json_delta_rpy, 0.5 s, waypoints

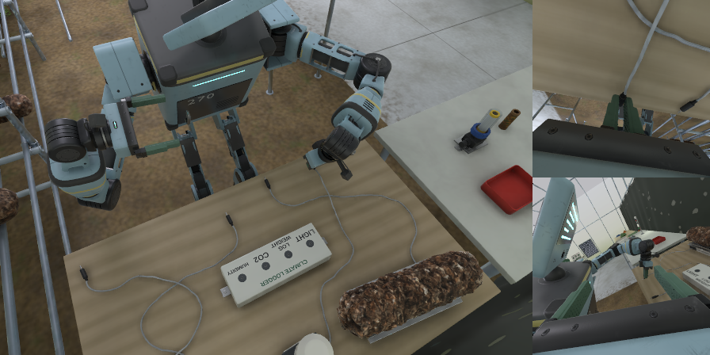R 366 -205 1213, 8 99 -9, 96 -10 -25, 110. L 445 191 908, -39 -2 -92, 0 -100 2, 10. Base. Camera 929 -266 1768, -48 29 -83, 46 89 3

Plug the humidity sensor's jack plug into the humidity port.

{"right": {"position": {"x": -0.1, "y": 0.0, "z": 0.3}}, "left": {"position": {"x": 70.7, "y": -155.5, "z": 54.2}, "rotation": {"roll": -4.4, "pitch": -33.2, "yaw": -4.9}, "grip": 0.00}, "base": {"forward": 0.0, "left": -0.2, "turn_left": 0.0}}
